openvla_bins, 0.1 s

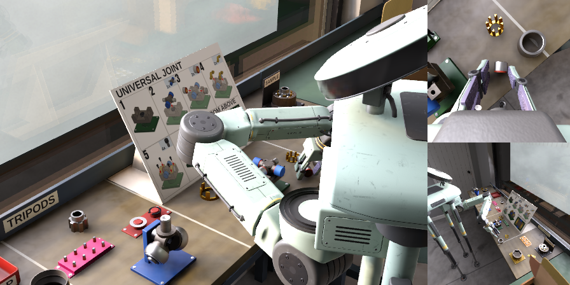R 259 75 1607, -18 52 84, 98 -2 22, 38. Base. Camera 876, 0 -87 -49

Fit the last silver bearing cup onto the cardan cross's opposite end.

128 127 128 124 129 126 81 128 128 128
